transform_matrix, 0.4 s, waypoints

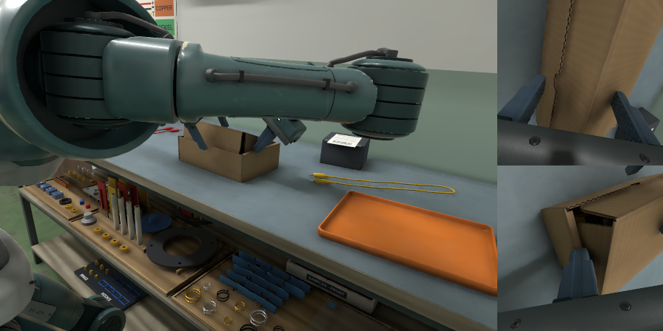R 488 -113 84, 0 59 -81, 0 81 59, 0. L 447 8 100, 50 0 -87, 87 1 50, 80. Base. Camera -111 -560 307, 73 59 -34, 64 -77 4
right matrix: -1.000 -0.002 0.001 0.488 -0.001 0.809 0.588 -0.113 -0.002 0.588 -0.809 0.084; gripper: 0.000
left matrix: -0.004 0.866 0.500 0.447 1.000 0.006 -0.003 0.008 -0.006 0.500 -0.866 0.100; gripper: 0.080
base: 0.000 0.000 0.000

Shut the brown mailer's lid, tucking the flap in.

right matrix: -1.000 0.002 -0.004 0.488 -0.001 0.817 0.576 -0.113 0.005 0.576 -0.817 0.075
left matrix: -0.005 0.932 0.364 0.434 1.000 0.007 -0.005 0.008 -0.008 0.363 -0.932 0.082
